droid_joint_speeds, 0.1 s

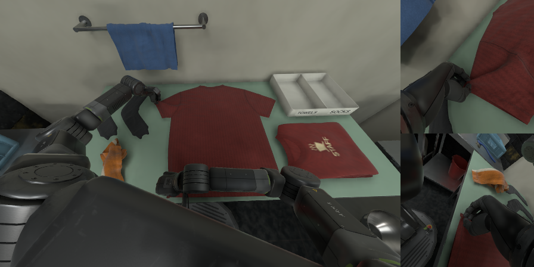R joints 49 1 -95 116 42 -67 10, 127 174 15, 0 0 -100, -22 98 0, 0, tips 16 46 119, 20 60 124, 4 61 123, -12 61 122, -28 63 109. L joints 37 57 -36 75 53 -51 17, 550 484 14, 0 0 -100, -99 -13 0, 0, tips 17 -47 118, 21 -60 123, 4 -61 123, -12 -63 122, -28 -65 109. Torso joints 299. Base. Head 20 54. Camera 76 28 578, 52 20 -83, 34 -94 -1

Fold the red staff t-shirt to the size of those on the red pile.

[0.00, 0.03, 0.00, 0.03, 0.00, 0.00, 0.00, 1.00, 0.000, 0.000, 0.000, 0.001, -0.013, 0.003, 0.000, 0.000, 0.000, 0.000, -0.009, 0.000, -0.008, -0.012, 0.000, 0.01, -0.01, 0.00, -0.02, 0.00, 0.00, -0.01, 1.00, 0.000, -0.010, -0.001, 0.000, 0.012, -0.001, 0.000, 0.010, 0.003, 0.000, 0.011, 0.000, 0.000, 0.014, 0.000, 0.000, 0.000, 0.000, 0.00, 0.00, 0.00]
